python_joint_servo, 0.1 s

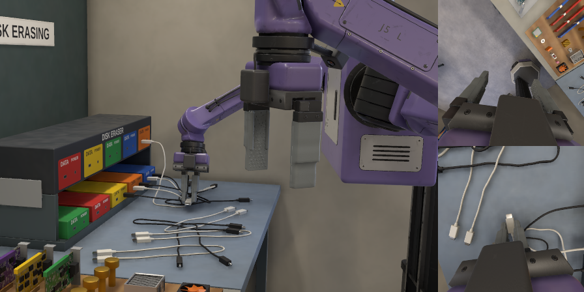R joints 114 73 40 101 -54 -65 -54, 459 -367 896, 2 27 -96, 100 -5 1, 16. L joints 104 118 105 121 -10 -160 104, 258 521 1161, 0 0 -100, 48 -88 0, 94. Torso joints 817. Base. Camera 288 1199 1292, 6 -99 -16, -100 -6 2
right.servo_j([1.982, 1.279, 0.700, 1.761, -0.938, -1.135, -0.940])
right.gripper.move(0.016)
left.servo_j([1.821, 2.061, 1.833, 2.116, -0.173, -2.800, 1.820])
left.gripper.move(0.094)
torso.move(0.817)
base.move(0.000, 0.000, 0.000)

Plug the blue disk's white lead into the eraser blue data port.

right.servo_j([2.126, 1.330, 0.704, 1.805, -0.883, -1.308, -0.813])
right.gripper.move(0.000)
left.servo_j([1.822, 2.061, 1.832, 2.115, -0.174, -2.800, 1.820])
